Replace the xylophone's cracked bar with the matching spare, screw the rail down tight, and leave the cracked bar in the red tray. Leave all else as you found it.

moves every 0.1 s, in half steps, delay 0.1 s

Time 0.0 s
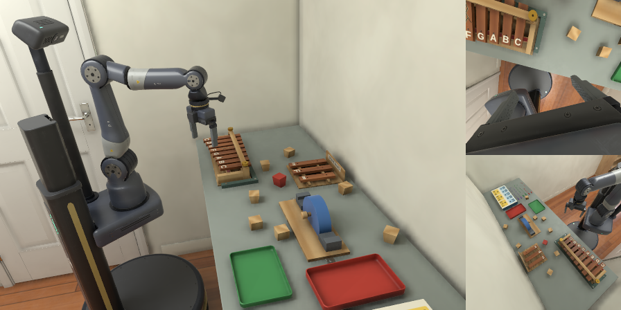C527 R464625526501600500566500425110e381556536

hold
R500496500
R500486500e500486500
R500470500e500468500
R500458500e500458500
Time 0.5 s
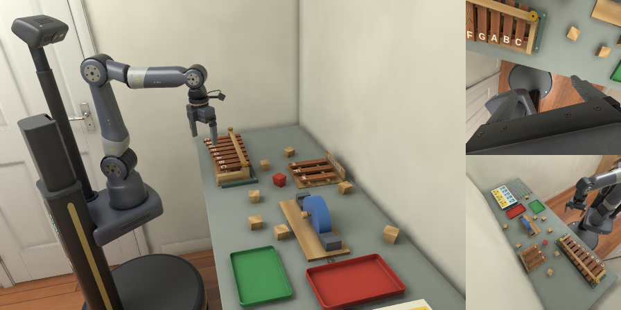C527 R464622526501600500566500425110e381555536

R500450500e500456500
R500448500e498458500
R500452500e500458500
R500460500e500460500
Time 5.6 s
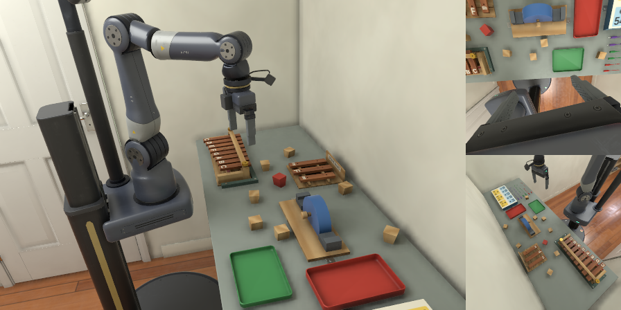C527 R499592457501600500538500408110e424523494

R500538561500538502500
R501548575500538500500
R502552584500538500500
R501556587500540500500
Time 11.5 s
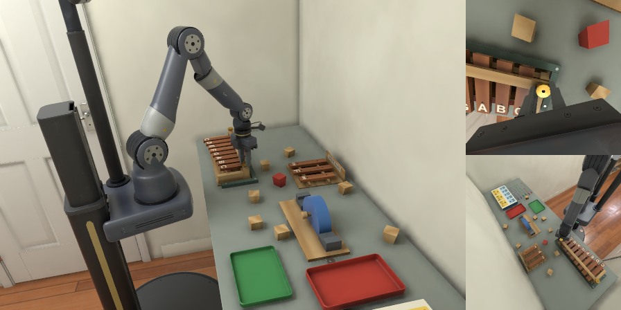C527 R499666551500600500572500431026e460538524

R499498496500400502500
R499498496500398502500
R499498496500398502500
R501498496500398502500
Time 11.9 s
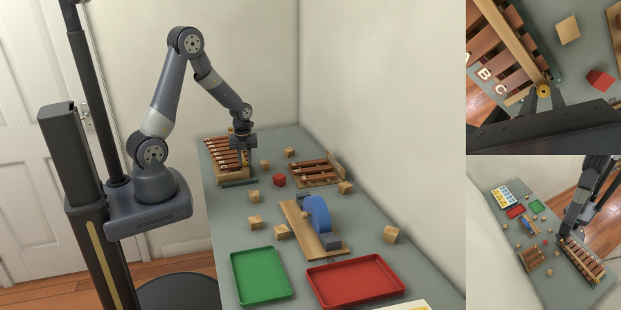C527 R499666551500600500600500499026e460537524

R501498496500398502500
R501498496500400500500
R500498498500396500500
R500498498500398502500
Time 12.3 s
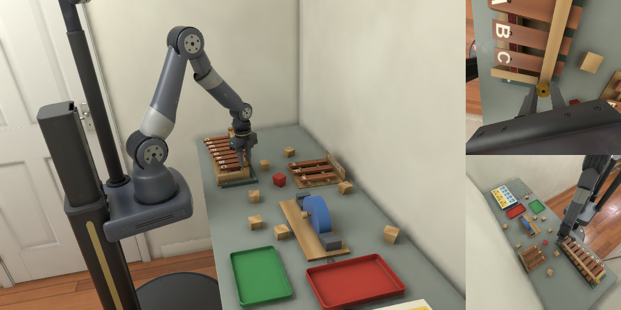C527 R499666551500600500572500569026e460537524

R500498498500398502500
R500498498500400500500
R500498498500398500500
R500498498500406500500
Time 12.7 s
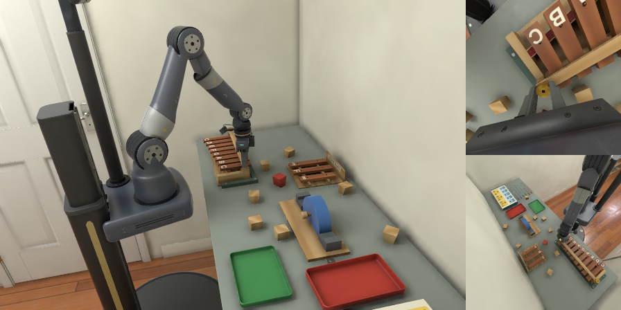C527 R499666551500600500503500600026e460537524

R500498498500442500500
hold
R500498498500496500500
hold
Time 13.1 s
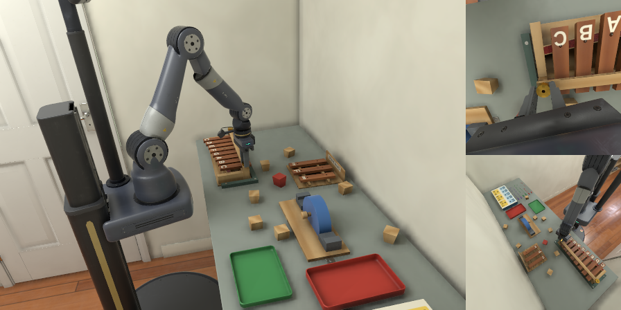C527 R499666551500600500468500595026e459537524

hold
R500498498500546500514
R500498498500592500500
R500498498500608500500
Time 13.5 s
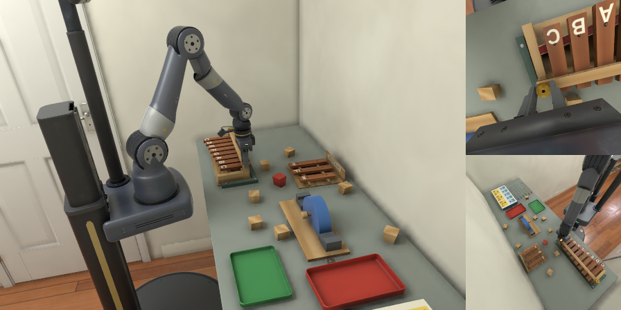C527 R499666551500600500490500600033e459537524

R500500500500610500500
R498500500500608500500
R498500498500608500500
R498500498500610498500
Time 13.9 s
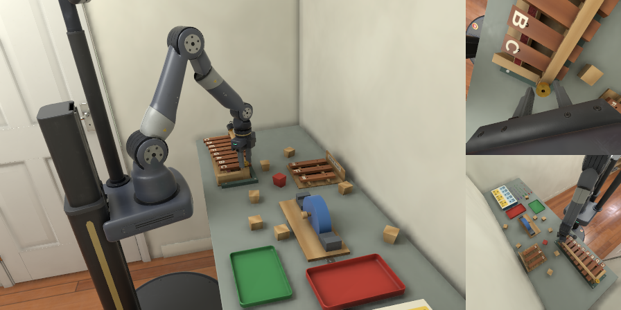C527 R499666551500600500566500575040e460537524

R500500498500612498500
R498498500500606500500
R498498500500608500500
R500498498500610500500
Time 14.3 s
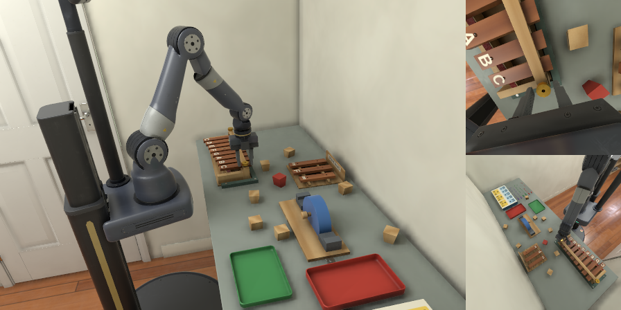C527 R499666551500600500600500503040e460537524

R500500498500610500500
R500500498500608500500
R498500500500610500500
R498498498500610500500
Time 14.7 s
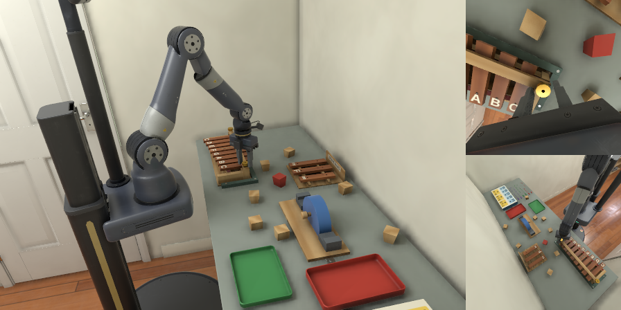C527 R499666551500600500570500428040e460537524

R498498498500608500500
R500498498500608500500
R500500500498610500500
R500500500498608500500
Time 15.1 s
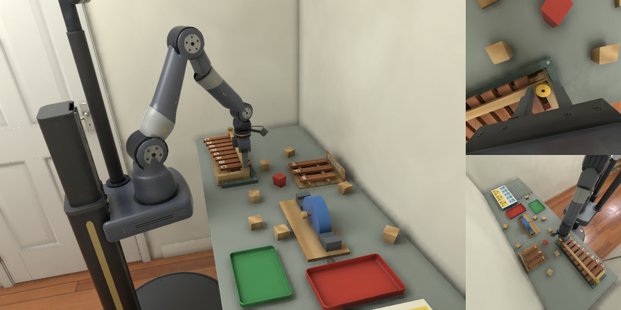C527 R499666551500600500494500400040e460537523

R498500498500608498500
R498498498500608498500
R500498498500608500500
R500498500500610500500
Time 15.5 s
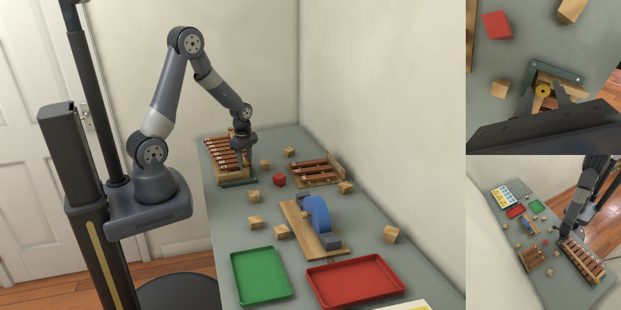C527 R499666551500600500424500435040e460537524

R498500498500610498500
R498500498500610498500
R500498500500608500500
R500498500500608500500
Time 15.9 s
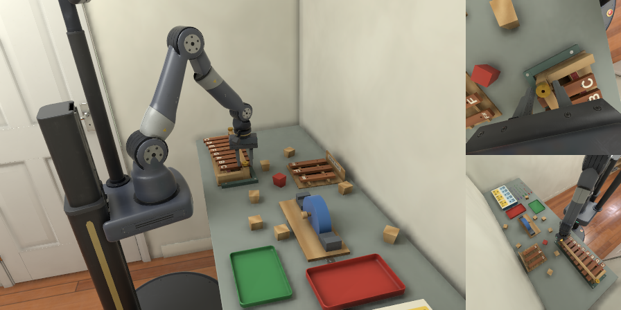C527 R499666551500600500401500513040e460537524

R498500498500600500479
R498500498500562500500
R500500498500516500500
R500498500500458500500
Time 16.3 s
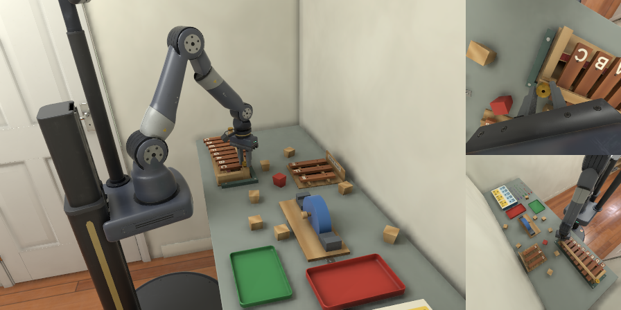C527 R499666551500600500424500565028e460537524

R500498500500412500500
R500498500500392500500
R500498500500388500500
R500498500500392500500
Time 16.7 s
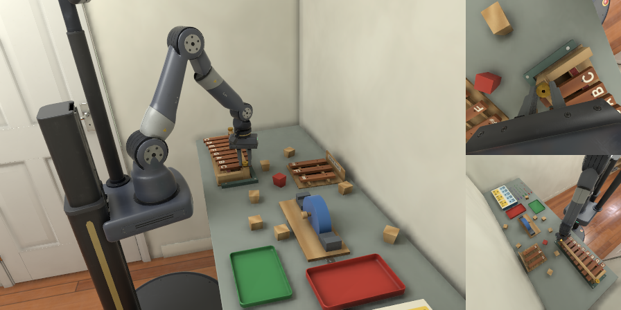C527 R499666551500600500400500506027e460537524

R500498500502392500500
R500498500502392502500
R500498500500392502500
R500498500500390500500
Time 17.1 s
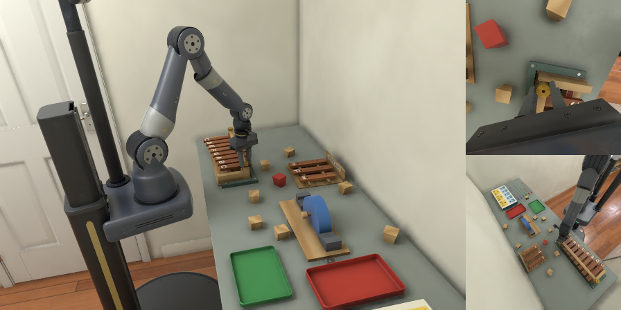C527 R499666551500600500427500432027e460537524

R500498500500392500500
R500498500500392500500
R500498500500390502500
R498498500500390502500
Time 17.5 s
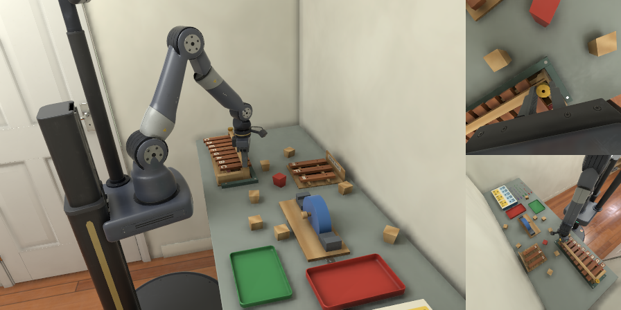C527 R499666551500600500500500400027e460537524

R498498500502390500500
R498498498502390500500
R500498498500390502500
R500498498500392502500
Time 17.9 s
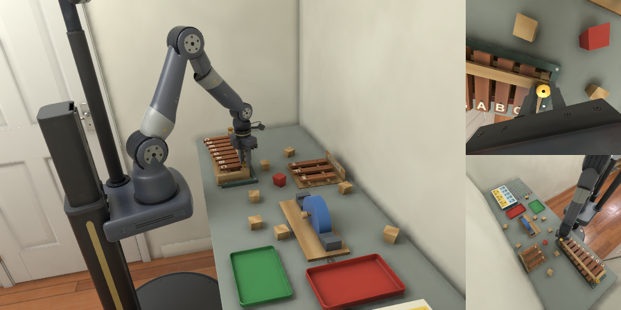C527 R499666551500600500574500433027e460537524

R500498498502392500500
R500498498502390500500
R500498498500392500500
R500498498500390500500
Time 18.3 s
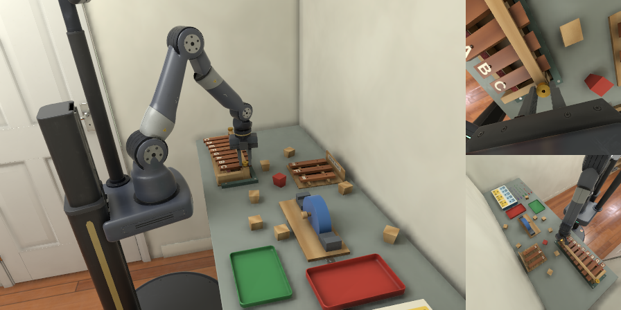C527 R499666551500600500600500508027e460537524

R500498498500390500500
R500498498500390502500
R500498498500390502500
R500498498500392500500
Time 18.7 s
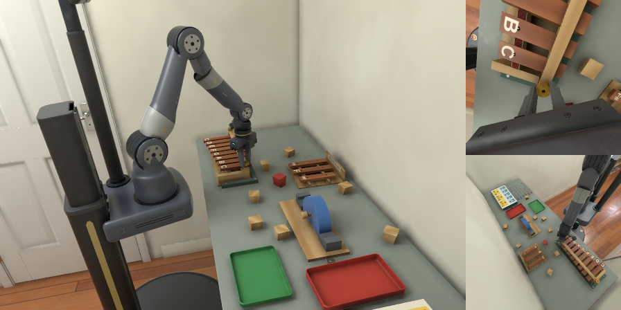C527 R499666551500600500562500579027e460537524

R500498498500390500500
R500498498500390500500
R500498498500398500500
R500498498500438500500
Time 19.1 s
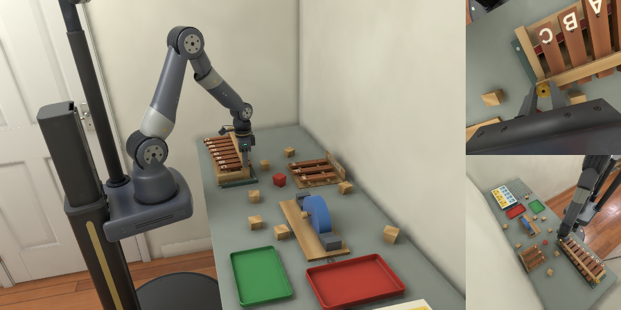C527 R499666551500600500484500599027e460537524

R500498500500478500500
hold
hold
R500498500500546500513
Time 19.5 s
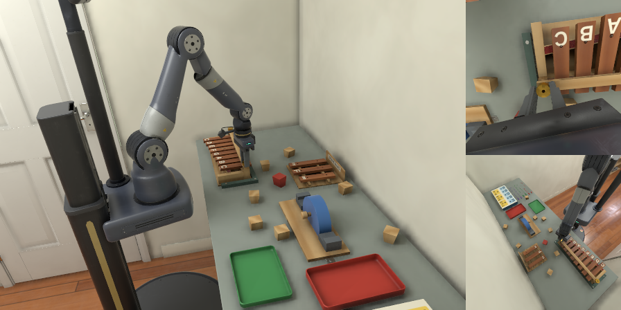C527 R499666551500600500466500594027e460537524

R500498498500592500500
R500498498500610498500
R498500498500612498500
R498500500500608500500
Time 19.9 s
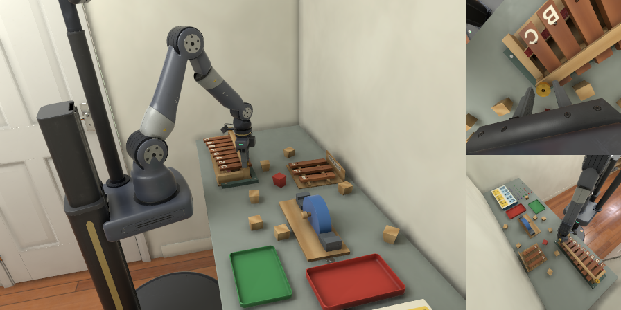C527 R499665551500600500530500595040e460537523

R498500500500610500500
R498500498500608500500
R498498498500610500500
R500498498500610500500
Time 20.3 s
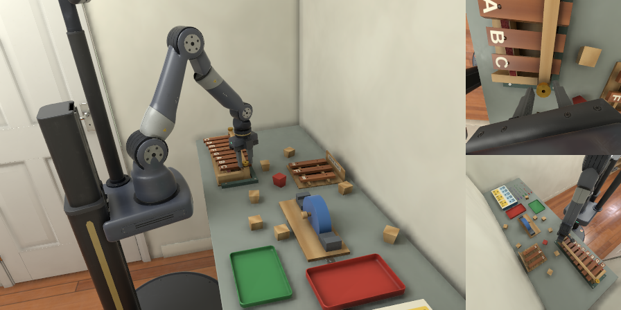C527 R499666551500600500590500543040e460537524

R500500498500610500500
R498500498500610500500
R498498500498610500500
R500498500498610500500
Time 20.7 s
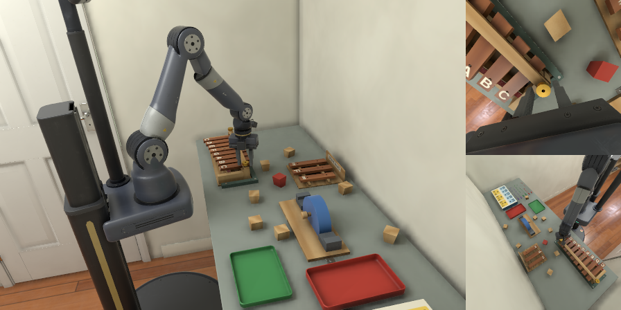C527 R499666551500600500592500462040e460537524

R500500498500610500500
R498500498500612498500
R498500498500608498500
R500498500500608500500
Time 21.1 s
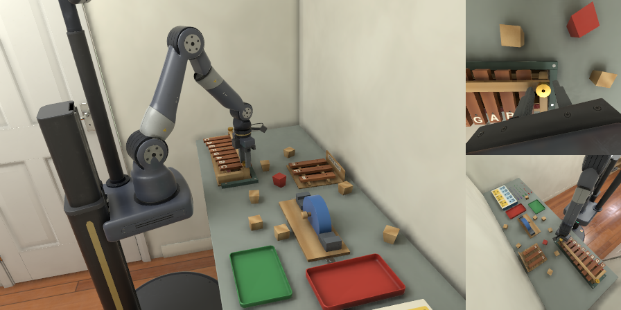C527 R499666551500600500535500406040e460537524

R500498498500612500500
R500498498500610498500
R498500498500610498500
R498500500500612500500
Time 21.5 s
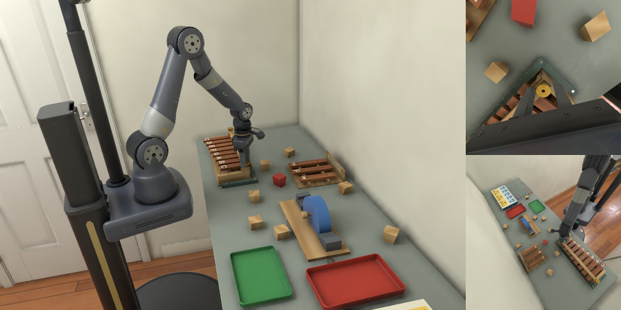C527 R499665551500600500455500411040e460537524

R498500500500610500500
R500498498500610500500
R500498498500610500500
R500498498500610498500
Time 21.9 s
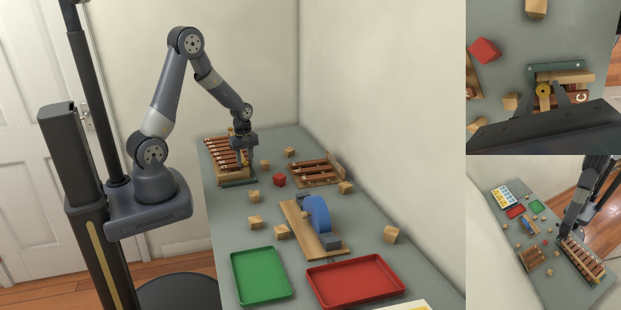C527 R499666551500600500404500474040e460537524

R498500498498610498500
R498500500500610500500
R500500500500600500479
R500498498500562500500
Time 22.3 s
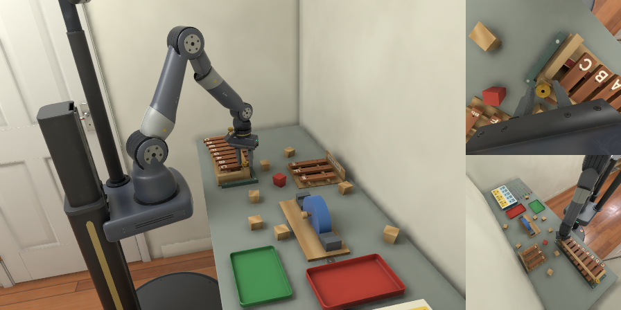C527 R499666551500600500415500553040e460537524

R498498498500512500500
R498498498500458500500
R498498498500412500500
R498498498500392500500
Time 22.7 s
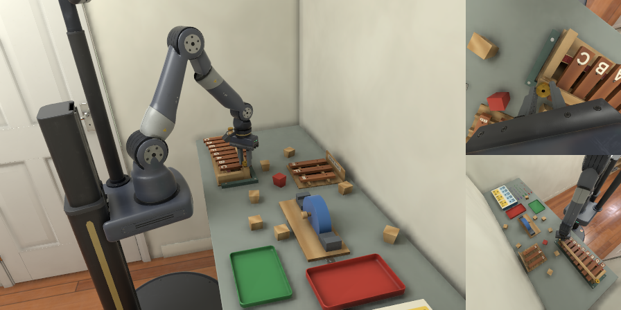C527 R499666551500600500412500548027e460537524

R498498498500392500500
R498498498500390500500
R498498498500388502500
R498498498500388502500
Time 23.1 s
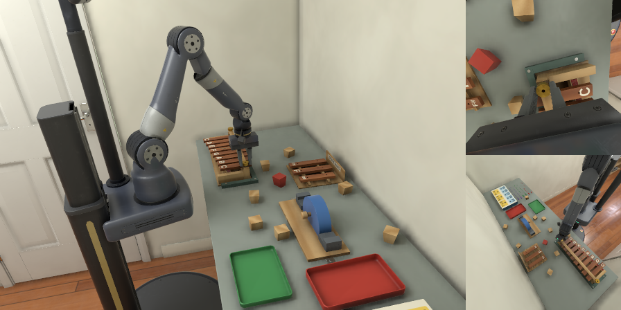C527 R499666551500600500405500469027e459537524

R498498498502390502500
R498498498500392502500
R498498498500390502500
R498498498500390502500
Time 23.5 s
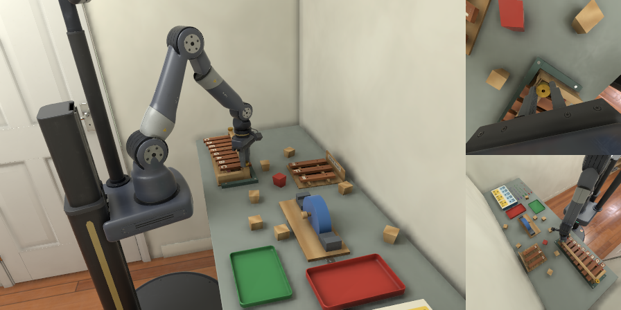C527 R499665551500600500459500409027e459537524

R498498498500392502500
R498498498500388502500
R498498498500390500500
R500498498500392500500
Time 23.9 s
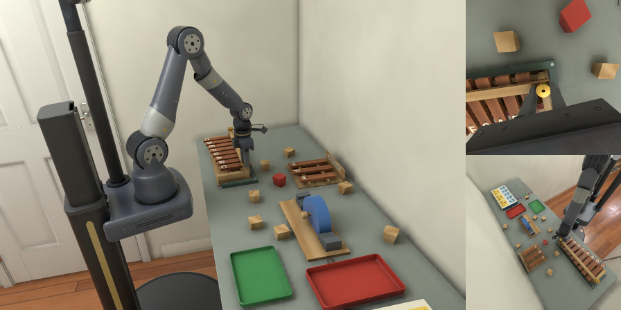C527 R499665551500600500540500408027e459537524

R500498500500392500500
R498498500500390502500
R498498500500388502500
R498498500500388502500
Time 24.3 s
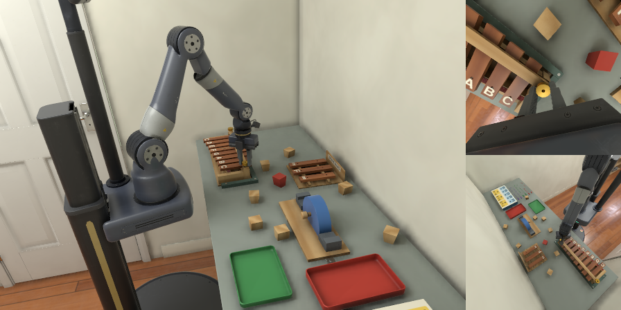C527 R499665551500600500594500467027e459537524

R498498500502390502500
R498498500502388502500
R498500500502392502500
R498500498500390502500
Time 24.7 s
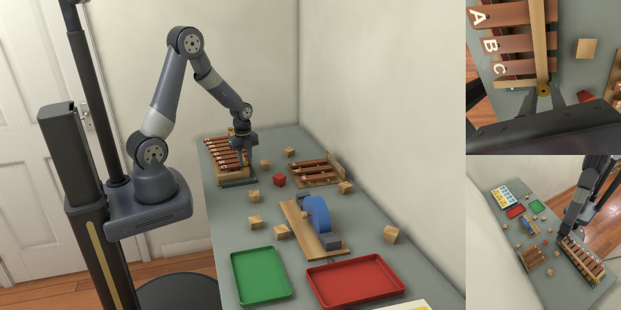C527 R499665551500600500588500548027e459537524

R498498498500392502500
R498498500500392502500
R498498500500392502500
R498498500500390500500
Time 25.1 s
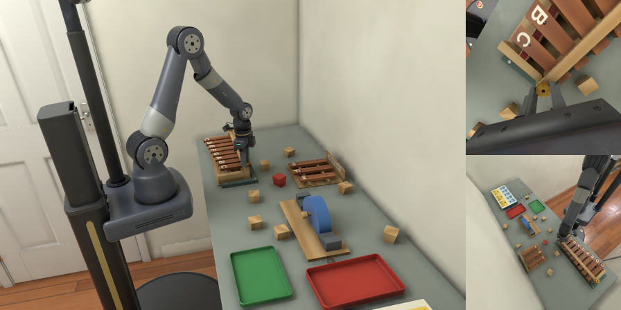C527 R499665551500600500525500597027e459537524

R498500498500398500500
R498500498500436502500
hold
R498500498500496500500
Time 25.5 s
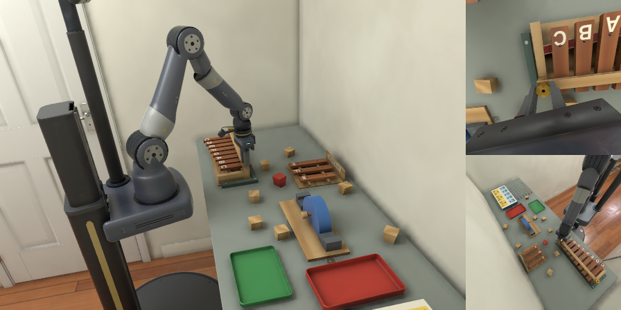C527 R499665551500600500467500594027e459537524

hold
hold
R498500500500546500513
R498500500500592500500
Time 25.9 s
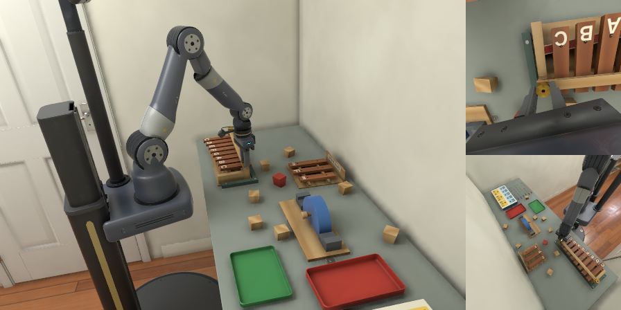C527 R499665551500600500470500595027e459537524

R500498498500610500500
R500498498500610500500
R500498500500608498500
R500500500498610498500
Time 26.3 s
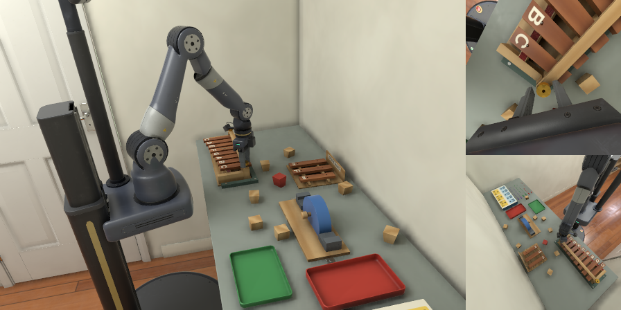C527 R499665551500600500549500587040e460537523

R500498498500610500500
R500498498500608500500
R498498498500612500500
R498500500500610500500
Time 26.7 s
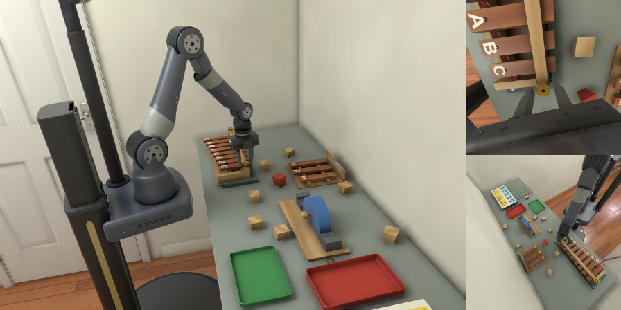C527 R499665551500600500597500523040e459537523

R500500498500610500500
R500500498500612500500
R498498498498608500500
R498498500498608500500
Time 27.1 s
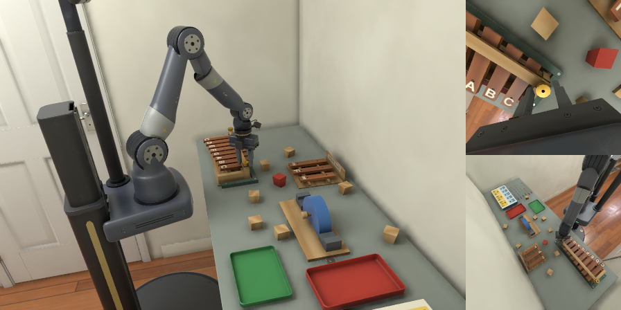C527 R499665551500600500582500443040e460537523

R500498500500608498500
R500500498500612498500
R500500498500610500500
R500500498500610500500
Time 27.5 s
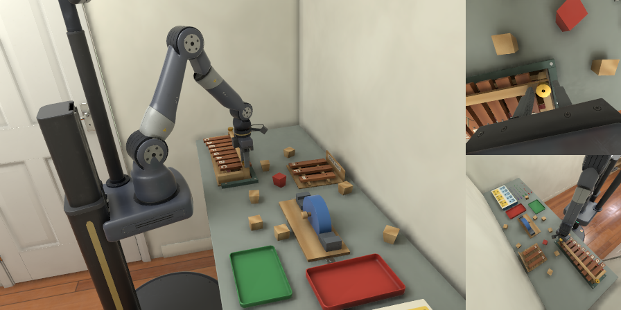C527 R499665551500600500515500401040e459537524

R498498498500610498500
R498498498500608498500
R498498500500610500500
R500500500500608500500
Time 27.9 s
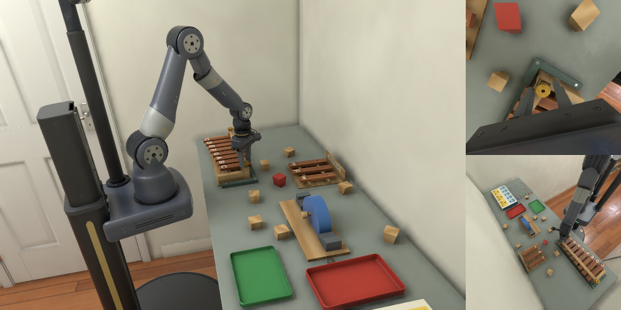C527 R499665551500600500437500423040e459537523

R500500498500610500500
R500500498500610500500
R498498498500610500500
R498498500498610498500
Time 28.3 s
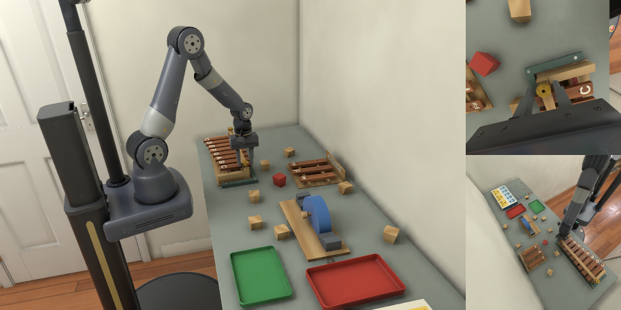C527 R499665551500600500400500494040e460537523

R498498500498610498500
R500500500500602500479
R500500498500564500500
R500500498500516500500
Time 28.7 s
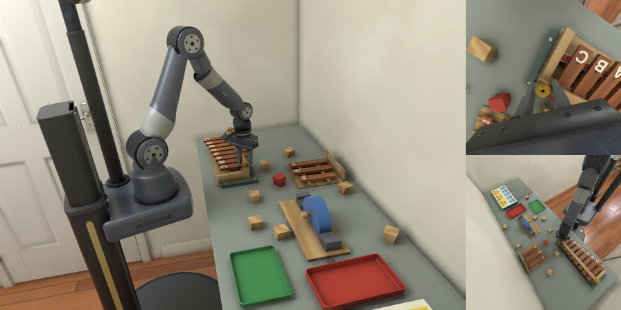C527 R499665551500600500424500565033e459537524

R498498498500458500500
R498498498500412500500
R498498498502394500500
R498498498502390500500
